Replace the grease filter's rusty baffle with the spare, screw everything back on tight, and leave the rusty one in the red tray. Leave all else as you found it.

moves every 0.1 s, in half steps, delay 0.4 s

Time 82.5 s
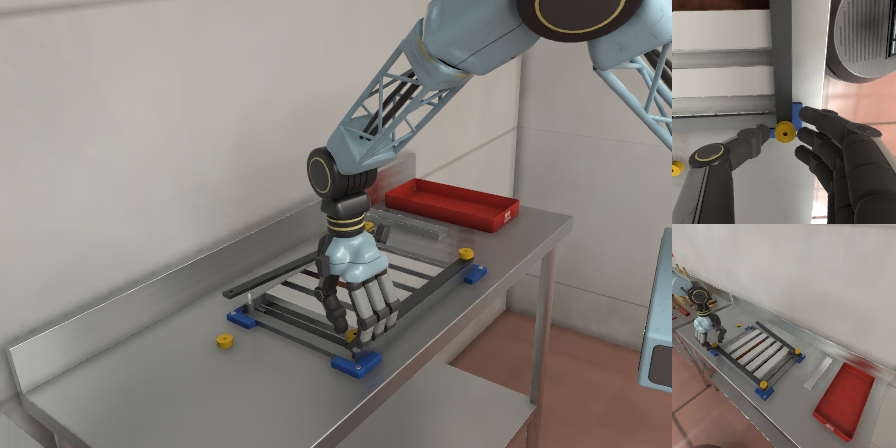C524 R500651482503600497573496431035t500469676i530528678m500528678r470528678e557509415

R500504500500498500500t500502499i500499499m500498499r500498499
R500502500t500506497i500497498m500495498r500497498
R500500500500494500500t500511496i500495498m500491498r500495498
R499500499500470500500t500513495i500494498m500491498r500495498e503496503
R499500499500440500500t500513495m500491498r500495499
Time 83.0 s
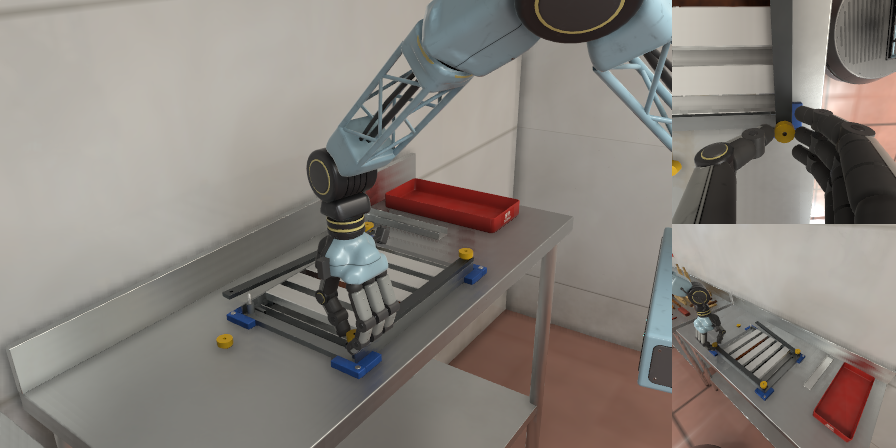C524 R500651482503600497573496432026t500475676i530522678m500524679r470523678e557509415

R500500497500416500500i500496499m500489497
R500500497500402500500t500512496
R500498497500394500500r500499500
R500498497499392501500m500488497r500499500
R502500496499390501500
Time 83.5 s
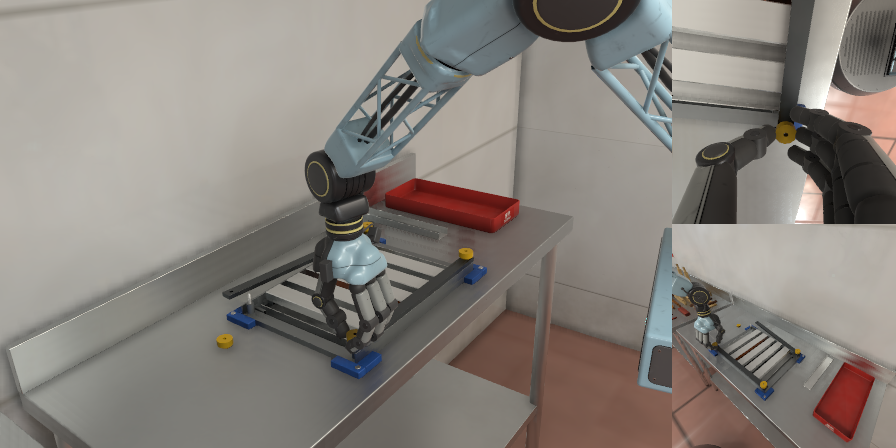C524 R500652482504600498586496449023t500478675i530516676m500525678r470516676e557509417

R502500496499392501500m500487497r500499500
R502500496500392500500
R502500496500392500500
R503500497499390501500
R503500497499392501500t500511496i500499500m500485496r500499500
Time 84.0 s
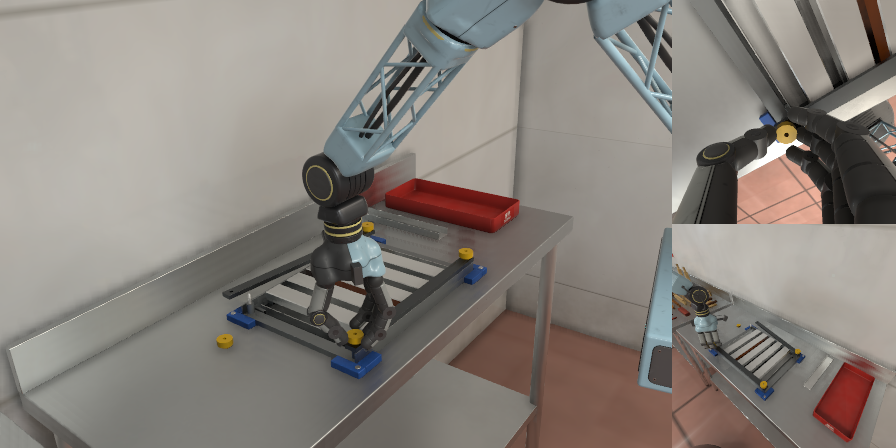C524 R500652481504600501593496538023t500479675i530513675m500525678r470514676e560501428

R504500499497392500500
R504500499497392500500
R504500502497394500500
R504500502499396501500
R503500500497396500500
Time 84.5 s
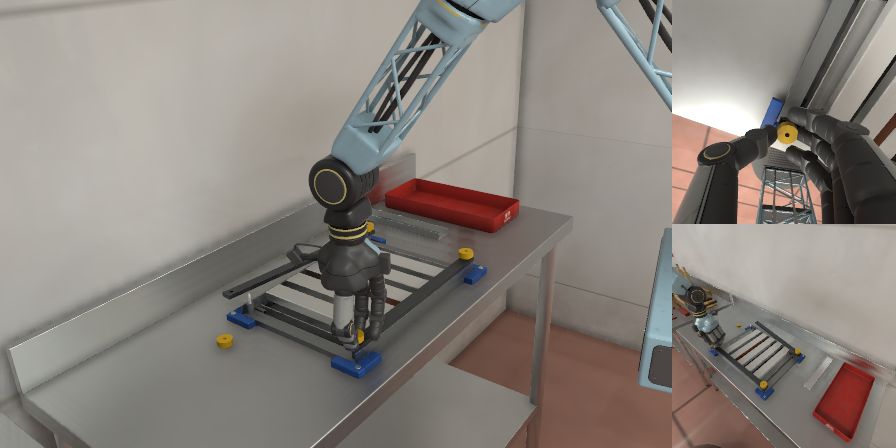C524 R501652481501600504521496598023t500480675i530513675m500526679r470514676e565494441

R503500503497396500500
R503500503499396499500e508494554
R503500503499396499500i500499500m500484495
R500502503499396499500
R500500503497396500500
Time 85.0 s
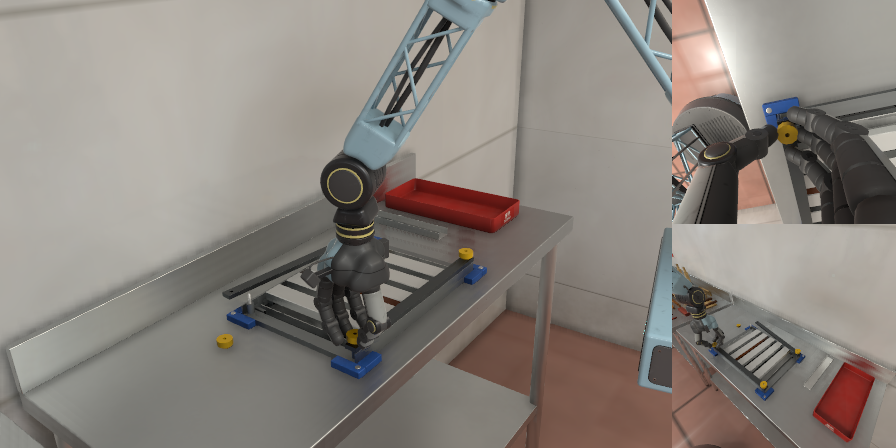C524 R502652481498600503433496574023t500480675i530512675m500526679r470513676e568490456

R500500503497396500500
R498502504499396499500
R498502504499396499500
R497500503499396499500
R497500503499394499500
